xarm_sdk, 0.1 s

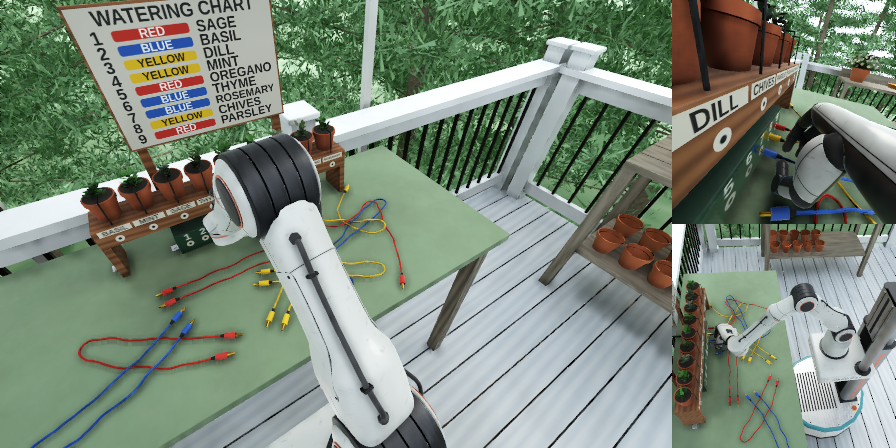R 729 -135 24, 45 -18 -87, 0 -98 21, 7, tips 24 47 155, 25 87 157, 9 63 97, -14 59 85, -31 57 78. Base. Head -33 44. Camera 11 112 721, 61 -39 -69, -54 -84 0
arm.set_servo_cartesian([728.8, -134.9, 24.0, 166.7, -26.5, 5.9])
arm.set_gripper_position(41)
arm.move_thumb(23.9, 46.7, 154.7)
arm.move_index(25.2, 86.6, 156.8)
arm.move_middle(9.4, 62.6, 97.0)
arm.move_ring(-14.3, 59.1, 84.6)
arm.move_little(-30.9, 56.9, 77.9)
base.move(0.0, 0.0, 0.0)
head.move(-32.7, 43.9)

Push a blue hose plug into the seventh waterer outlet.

arm.set_servo_cartesian([729.1, -135.0, 24.1, 166.7, -26.3, 5.8])
arm.set_gripper_position(33)
arm.move_thumb(24.4, 47.5, 154.7)
arm.move_index(25.2, 86.4, 156.4)
arm.move_middle(8.8, 61.6, 103.6)
arm.move_ring(-14.3, 58.6, 90.1)
arm.move_little(-30.0, 54.5, 82.1)
base.move(-0.1, 0.0, 0.0)
